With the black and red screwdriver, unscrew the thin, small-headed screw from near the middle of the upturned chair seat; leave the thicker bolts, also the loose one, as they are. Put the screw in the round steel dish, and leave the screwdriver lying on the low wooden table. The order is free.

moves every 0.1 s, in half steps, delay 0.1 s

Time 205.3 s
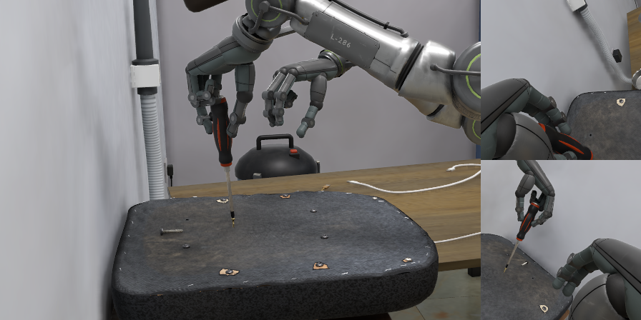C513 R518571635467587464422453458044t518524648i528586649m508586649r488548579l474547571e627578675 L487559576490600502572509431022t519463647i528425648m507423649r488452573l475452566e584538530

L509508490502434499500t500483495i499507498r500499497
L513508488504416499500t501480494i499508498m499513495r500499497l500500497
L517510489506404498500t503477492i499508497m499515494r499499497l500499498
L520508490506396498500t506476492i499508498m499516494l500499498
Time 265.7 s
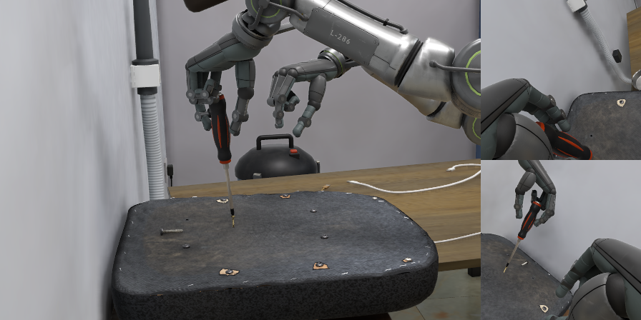C513 R518571635467587464422453458014t518533648i518578649m507552588r488548579l474547571e627578675 L487558576491600502572508431035t518471648i529418649m508418649r489452579l475453571e583537530

Lt500497500i500504500m500504500
Lt500493500i500508500m500508500
Lt500490500i500506500m500510500
Lt500496500i500506500m500506500
Lt500500499i499501499m500501499
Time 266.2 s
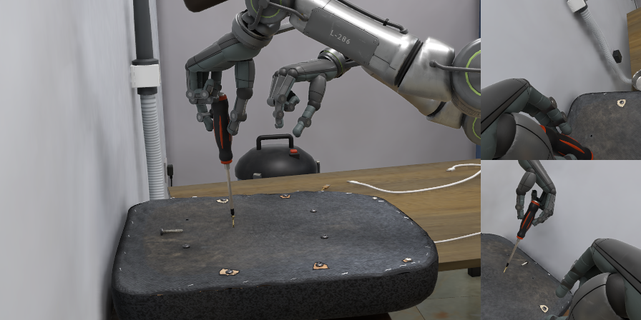C513 R518571635468587464422453458014t518533648i518578649m507552588r488548579l474547571e627578675 L487558576491600502572509431024t518466648i529425649m508424650r489452579l475453571e583537530

Lt501490497i499505498m500506497r500500498l500500498
Lt502479493i498509497m499510495r500500496l500500497
Lt502473491i498511496m499512494l501500497
L504498500t502475492m499513495r500500496l501499497
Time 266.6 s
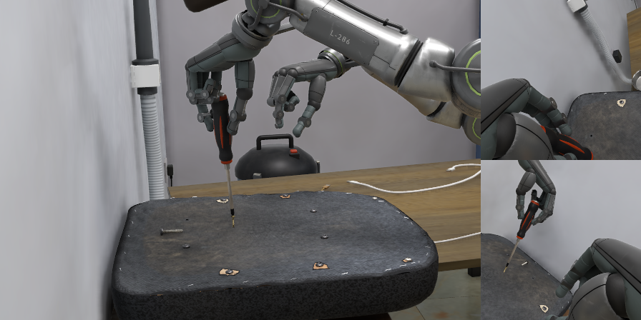C513 R518571635468587464422453458014t518533648i518578649m507552588r488548579l474547571e627578675 L487558576491600502572508431021t518465647i528427649m508425649r489452577l475453569e583537530

L504502500500498500500t500484495i499507498m500510496r500500497l501499497
L506504498500480500500r500500497
L508506493502452499500r500500497l500500497
L511510489504428499500t500482495i499508498m500511496r500499497
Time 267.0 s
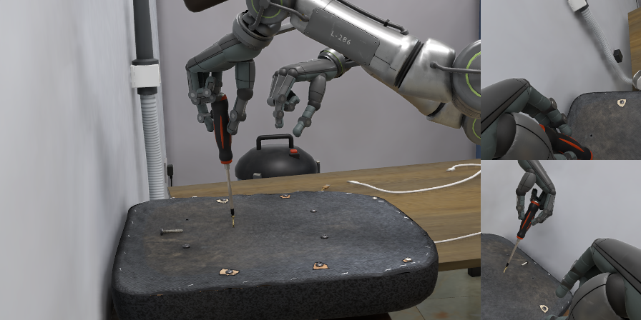C513 R518571635467587464422453458014t518533648i518578649m507552588r488548579l474547571e627578675 L488558576491600502574508433020t519463647i528427648m507425649r489452573l475452566e584538530

L513510488504412499500t501479493i499509497m499512495r499499497l500500497
L517510489504402499500t503476492i498509497m499513494r499499497l500499497
L520510490506394498500t504475491m499514494r499499497
L525510492506386500500t504475492
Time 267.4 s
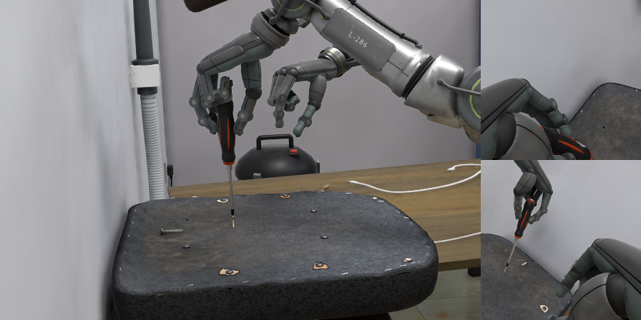C513 R518571635467587464422453458014t518533648i518578649m507552588r488548579l474547571e627578675 L489558574491600501596509474019t517464647i528429648m507425649r488451570l475452562e587547535

L528510495504382500500r500499498l500499499
L533510502503382501500
L533510506503386501500
L527508508501406502500r500498499
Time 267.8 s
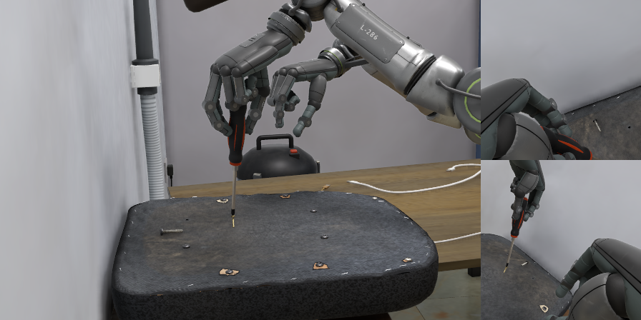C513 R518571635467587464422453458014t518533648i518578649m507552588r488548579l474547571e627578675 L493558573491600500591508541019t517464647i528429648m507425649r488451567l474451561e590547548

L519508510498430501500
L515508509497448499500
L512508508499456498500
L512508508499456498500
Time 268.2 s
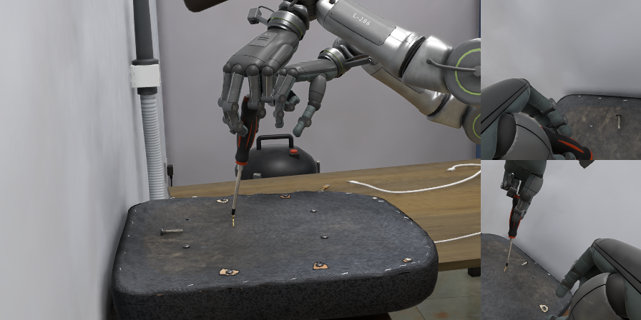C513 R518571635467587464422453458014t518533648i518578649m507552588r488548579l474547571e627578675 L497559574490599496562509578019t517464647i528429648m507425649r488449567l474451561e590538559

L511508506499460498500
L510508504499470498500
hold
hold
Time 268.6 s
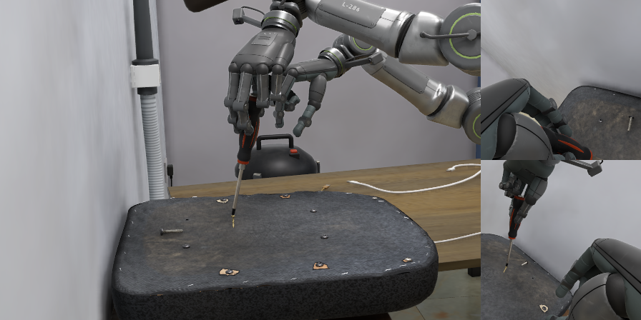C513 R518571635467587464422453458014t518533648i518578649m507552588r488548579l474547571e627578675 L498559576491599494542509590019t517464647i528429648m507425649r488449567l474451561e590525564

hold
hold
L503508492499514496500t502487497i499504499m500507498
L500508489499528496500t500499500i500501500m500501500
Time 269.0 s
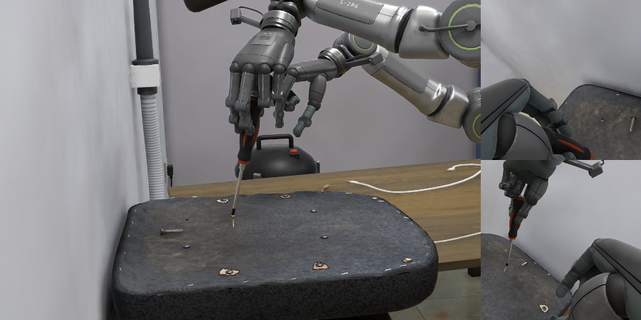C513 R518571635467587464422453458014t518533648i518578649m507552588r488548579l474547571e627578675 L498559576491599494540509591019t517464647i528429648m507425649r488449567l474451561e590524565

L498508486499540496500t500501500i500499500m500499500
L496508484499542496500
L497506486499542498500t500501500i500499500m500499500
L495502487499546498500i500499500
